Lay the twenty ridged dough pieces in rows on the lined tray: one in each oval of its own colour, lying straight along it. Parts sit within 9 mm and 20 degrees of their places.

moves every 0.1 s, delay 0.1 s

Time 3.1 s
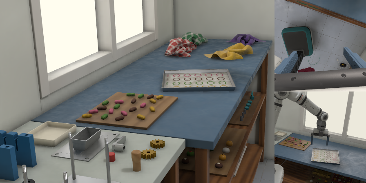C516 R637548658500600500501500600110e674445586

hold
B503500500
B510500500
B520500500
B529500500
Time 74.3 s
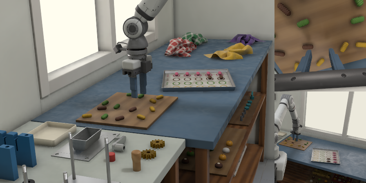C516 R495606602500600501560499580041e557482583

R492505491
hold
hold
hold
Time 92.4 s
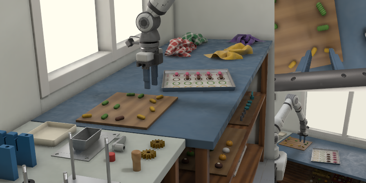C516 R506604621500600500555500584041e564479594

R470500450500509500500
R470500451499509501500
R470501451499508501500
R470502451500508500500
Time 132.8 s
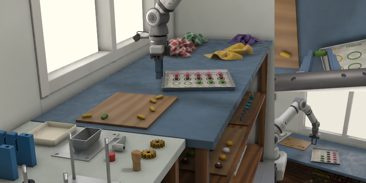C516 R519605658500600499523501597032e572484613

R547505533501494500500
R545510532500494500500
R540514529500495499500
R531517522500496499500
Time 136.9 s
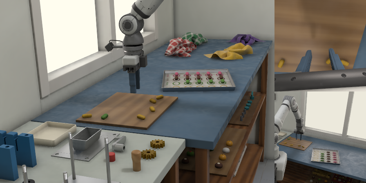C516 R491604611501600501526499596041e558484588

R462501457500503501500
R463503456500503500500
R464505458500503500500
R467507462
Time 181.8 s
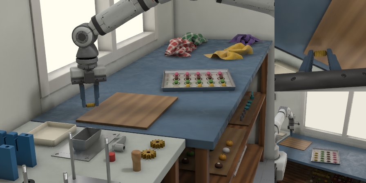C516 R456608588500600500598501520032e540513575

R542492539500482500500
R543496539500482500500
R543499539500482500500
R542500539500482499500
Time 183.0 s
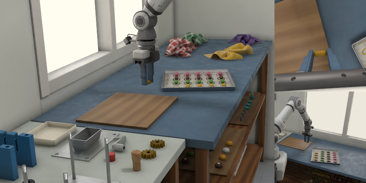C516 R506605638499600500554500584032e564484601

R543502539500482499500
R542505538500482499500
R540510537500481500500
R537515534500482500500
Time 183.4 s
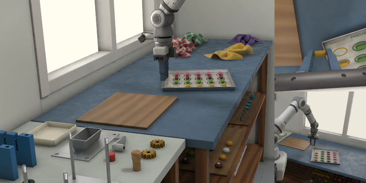C516 R523606654500600499531501595032e572482611

R528516526501484500500
R519515517501488500500
R509510508501493500500
hold
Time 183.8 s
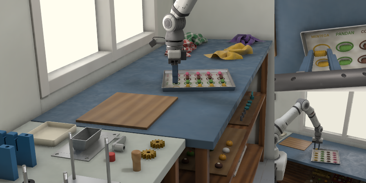C516 R533612664500600500511500599032e577485619

hold
hold
hold
R500505500
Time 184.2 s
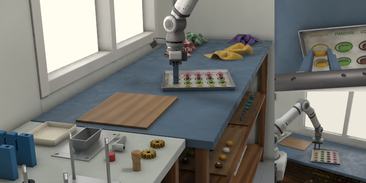C516 R533613664500600500510500599032e577485620

R500511500
R500513500
R500510500
R500505500500500500500
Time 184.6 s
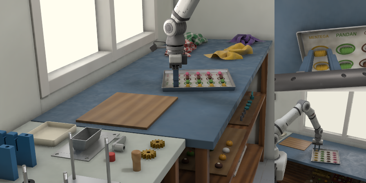C516 R533617664500600500510500599032e576487621

R500503500500500500509
R500501500
hold
hold
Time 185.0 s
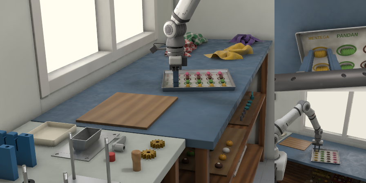C516 R533618664500600500510500599036e575489621

hold
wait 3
R500483500
R501467499
R506456493500500500500
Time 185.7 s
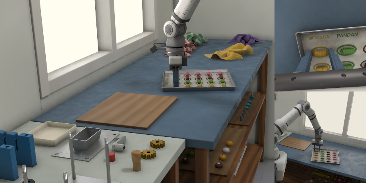C516 R533616664500600500510500599041e576487621

R514459486499500500540
R520461478500500500540
R526463472500500500540
R529466468500500499540
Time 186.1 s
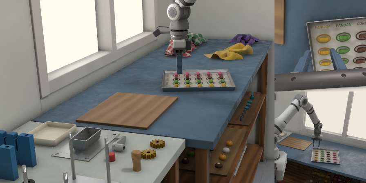C516 R538599660499600500511500599052e583474613

R530469468499500499540
R529474469499500499540
R529477469
R530481468500500500500
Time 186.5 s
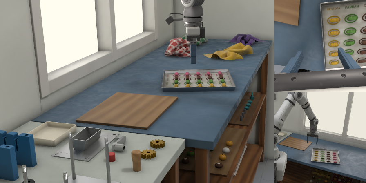C516 R550587647500600500510500599088e594460602

R530485468
R528490470
R525495473
R519498479
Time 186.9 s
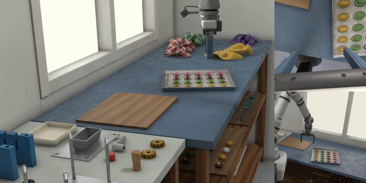C516 R562581635500600501510500599110e604451592

R513499486
R506500494
hold
R500500500
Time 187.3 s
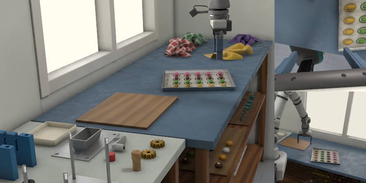C516 R568580629500600500510500599110e609449588

hold
hold
hold
R500500500
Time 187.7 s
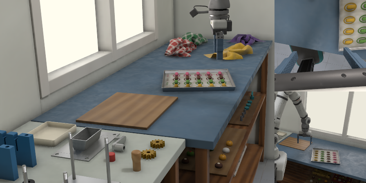C516 R568580629500600500510500599110e609449588

hold
hold
hold
hold
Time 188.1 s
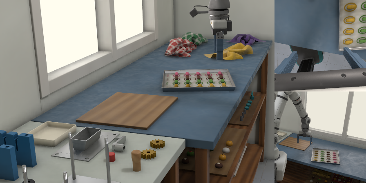C516 R568580629500600500510500599110e609449588

done
